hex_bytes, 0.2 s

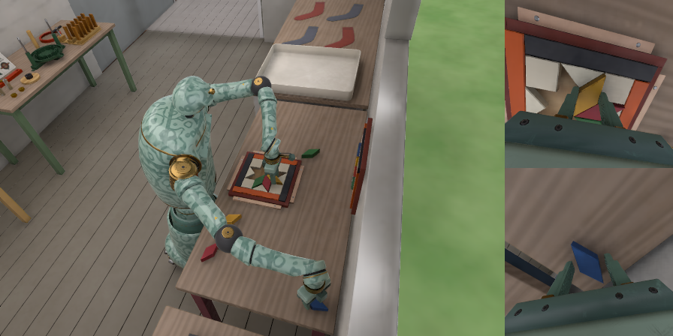R 106 1210 462, 3 100 -2, 79 -1 62, 56. L -4 1199 1021, 5 100 -2, -31 0 -95, 37. Base. Camera 1242, -7 74 67, 100 9 0

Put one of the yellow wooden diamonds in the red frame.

8008008008008008007D4808803816800800800B77800800800
